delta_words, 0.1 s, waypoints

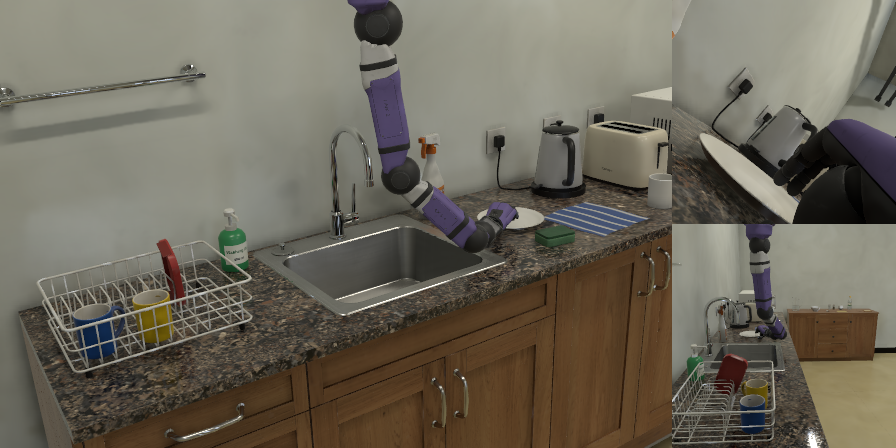R 444 757 2038, 37 67 65, 33 -74 58, 32, tips 15 25 122, 21 73 123, 4 72 123, -13 73 119, -27 75 108. Base. Camera 786, -2 34 94, 100 6 0

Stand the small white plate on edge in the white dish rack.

R left 1 up 1 away 1 tipaway 0 open 3t499497500i500500500m500499500r500501500l500500501 B500500500
